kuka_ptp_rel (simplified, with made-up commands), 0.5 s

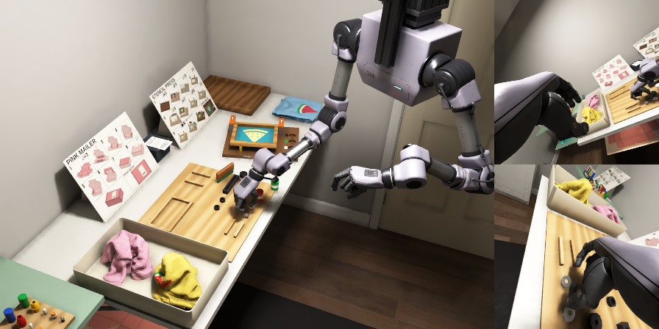R joints 4 -1 70 -2 -37 2, 487 -260 54, 0 0 -100, 100 -1 0, 18, tips 16 23 108, 23 68 109, 5 44 73, -11 40 66, -27 38 60. L joints -9 30 136 63 -57 -25, 434 181 412, 35 -41 -84, -54 65 -54, 40, tips 15 -19 124, 23 -74 126, 5 -74 125, -11 -40 66, -27 -38 59. Torso joints 763. Base. Camera 1458 1032 1450, -49 -65 -59, -80 60 1

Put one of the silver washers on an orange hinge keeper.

R: PTP_REL {A1 0.67, A2 -0.11, A3 -2.19, A4 0.44, A5 1.68, A6 -0.98}
R: GRIP(18.0)
R: SET_index({index_x -0.2, index_y 1.3, index_z 0.2})
L: PTP_REL {A1 0.04, A2 0.14, A3 -0.04, A4 0.07, A5 0.07, A6 0.03}
L: GRIP(40.0)
